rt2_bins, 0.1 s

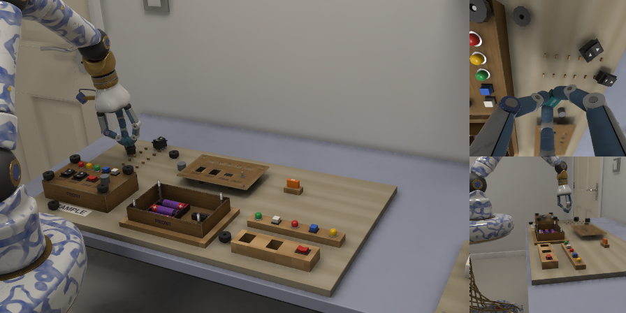R 553 103 109, 10 -11 -99, 90 -42 14, 12, tips 0 -6 145, 16 8 146, -16 8 146. Base. Camera -603 -881 766, 78 45 -44, 47 -88 -7

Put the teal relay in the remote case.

0 119 112 128 132 128 89 255 128 128 128 128 128 128 128 128 128 128 128 128
